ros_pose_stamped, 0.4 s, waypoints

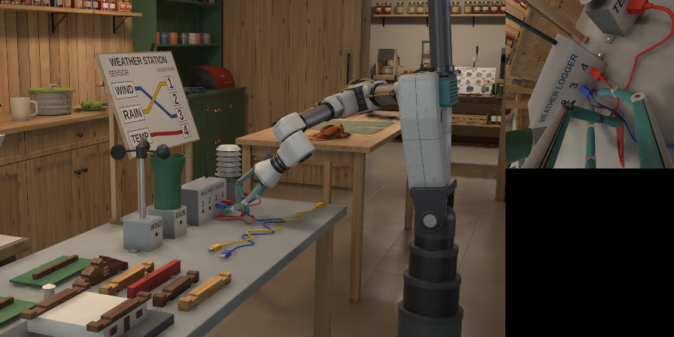R 649 -139 806, 77 3 -64, -64 -3 -77, 54, tips 0 53 154, 19 14 200, -19 14 200. Base. Camera -299 1773 1305, 41 -90 -18, -91 -41 1
pose: {position: {x: 0.6486, y: -0.1390, z: 0.8059}, orientation: {x: -0.655, y: 0.627, z: -0.292, w: 0.305}}
gripper: {position: 0.0538}
thumb: {thumb_x: 0.0000, thumb_y: 0.0532, thumb_z: 0.1543}
index: {index_x: 0.0189, index_y: 0.0140, index_z: 0.1996}
middle: {middle_x: -0.0186, middle_y: 0.0137, middle_z: 0.1997}
base: {forward: 0.0000, left: 0.0000, turn_left: 0.000}

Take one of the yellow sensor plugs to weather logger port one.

pose: {position: {x: 0.6415, y: -0.1415, z: 0.8197}, orientation: {x: -0.655, y: 0.627, z: -0.292, w: 0.305}}
gripper: {position: 0.0518}
thumb: {thumb_x: 0.0000, thumb_y: 0.0531, thumb_z: 0.1544}
index: {index_x: 0.0190, index_y: 0.0111, index_z: 0.1995}
middle: {middle_x: -0.0187, middle_y: 0.0110, middle_z: 0.1996}
base: {forward: 0.0001, left: 0.0000, turn_left: 0.000}
